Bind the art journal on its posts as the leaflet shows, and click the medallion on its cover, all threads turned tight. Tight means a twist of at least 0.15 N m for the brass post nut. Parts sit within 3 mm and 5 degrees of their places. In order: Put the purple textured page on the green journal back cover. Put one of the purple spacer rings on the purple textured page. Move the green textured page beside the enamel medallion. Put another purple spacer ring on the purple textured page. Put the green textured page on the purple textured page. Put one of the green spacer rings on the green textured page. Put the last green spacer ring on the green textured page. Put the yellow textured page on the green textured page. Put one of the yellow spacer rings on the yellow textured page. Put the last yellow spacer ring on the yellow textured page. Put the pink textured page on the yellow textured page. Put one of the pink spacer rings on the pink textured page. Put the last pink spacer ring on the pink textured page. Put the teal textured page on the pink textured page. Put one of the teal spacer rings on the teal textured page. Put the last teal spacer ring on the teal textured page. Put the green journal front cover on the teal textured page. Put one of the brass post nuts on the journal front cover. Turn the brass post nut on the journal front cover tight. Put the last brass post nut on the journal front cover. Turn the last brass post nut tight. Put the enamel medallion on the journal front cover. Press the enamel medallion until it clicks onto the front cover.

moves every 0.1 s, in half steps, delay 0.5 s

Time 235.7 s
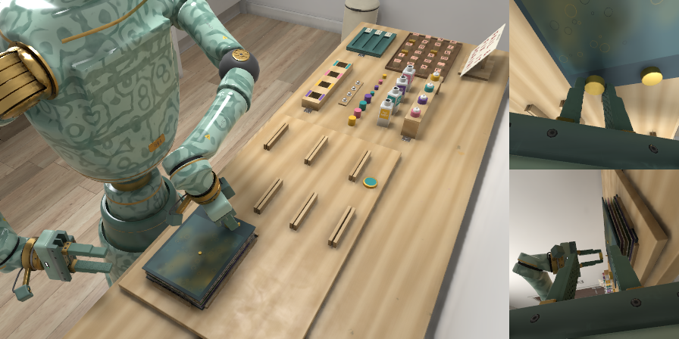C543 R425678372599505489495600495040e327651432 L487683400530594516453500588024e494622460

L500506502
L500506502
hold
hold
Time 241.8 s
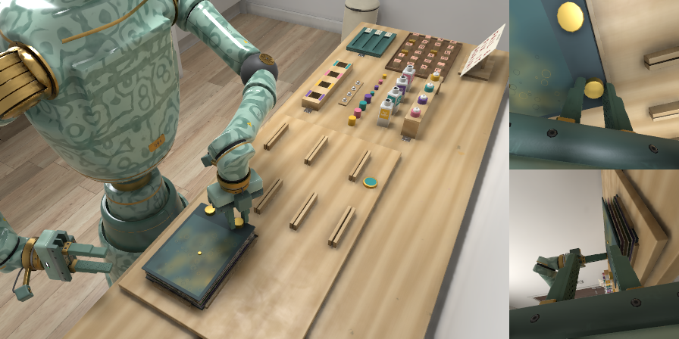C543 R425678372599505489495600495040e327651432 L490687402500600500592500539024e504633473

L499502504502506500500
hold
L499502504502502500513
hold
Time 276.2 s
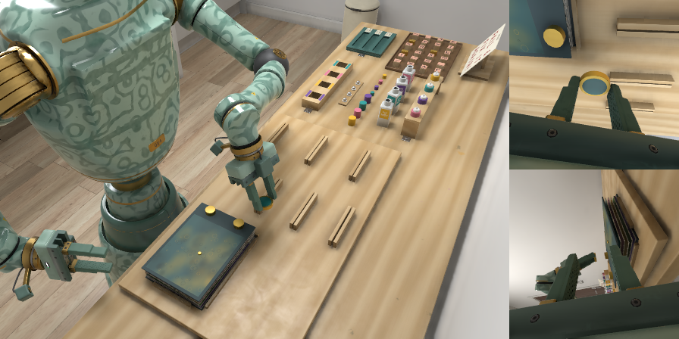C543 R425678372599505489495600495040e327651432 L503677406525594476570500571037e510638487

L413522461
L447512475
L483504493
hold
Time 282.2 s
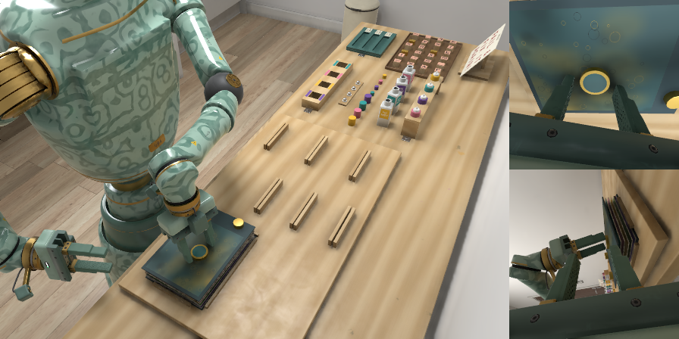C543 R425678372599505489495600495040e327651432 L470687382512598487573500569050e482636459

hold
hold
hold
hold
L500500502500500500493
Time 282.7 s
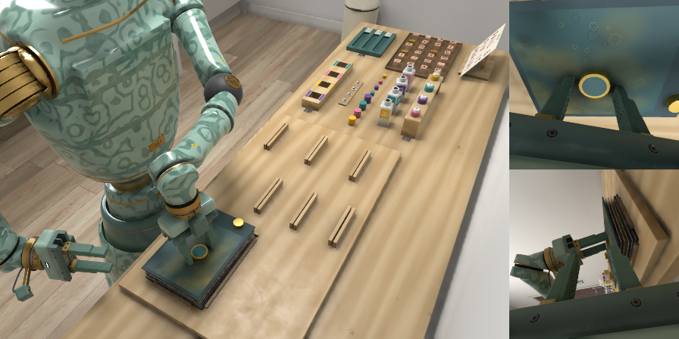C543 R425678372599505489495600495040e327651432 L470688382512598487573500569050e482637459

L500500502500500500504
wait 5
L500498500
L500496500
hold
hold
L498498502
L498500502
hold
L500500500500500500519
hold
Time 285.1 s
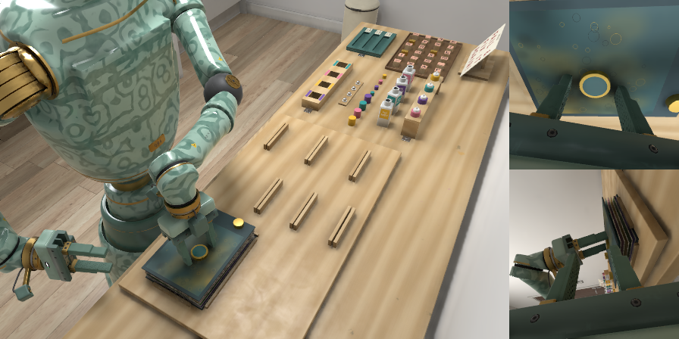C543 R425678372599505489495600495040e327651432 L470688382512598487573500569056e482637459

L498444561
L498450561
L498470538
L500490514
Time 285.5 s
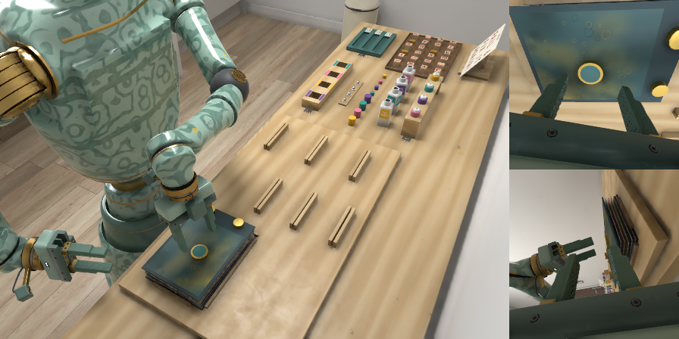C543 R425678372599505489495600495040e327651432 L470677386512598487573500569065e487634460

L500500502
hold
hold
hold
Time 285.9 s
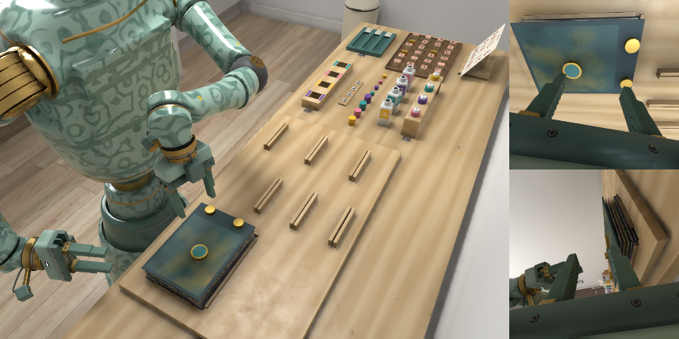C543 R425678372599505489495600495040e327651432 L469664399513598486573500569070e499629466

L500498500
L500498498
hold
hold
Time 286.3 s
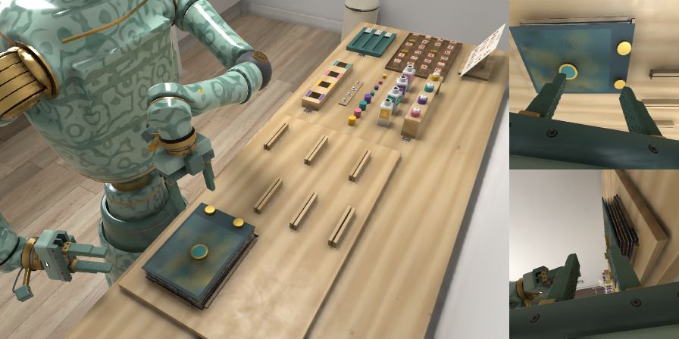C543 R425678372599505489495600495040e327651432 L469663400512598487573500569070e500628467

hold
hold
hold
hold
hold
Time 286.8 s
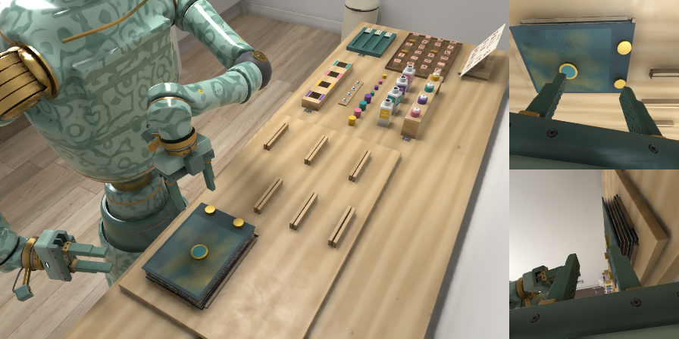C543 R425678372599505489495600495040e327651432 L469663400512598487573500569070e500627467

hold
hold
hold
hold
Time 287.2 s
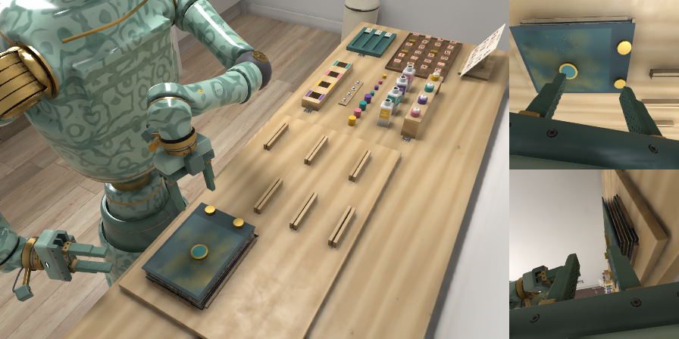C543 R425678372599505489495600495040e327651432 L469663400512598487573500569070e500627467

hold
hold
hold
hold
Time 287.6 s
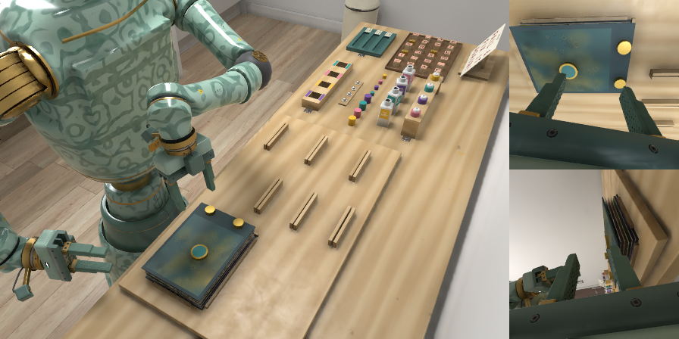C543 R425678372599505489495600495040e327651432 L469663400512598487573500569070e500627467

done
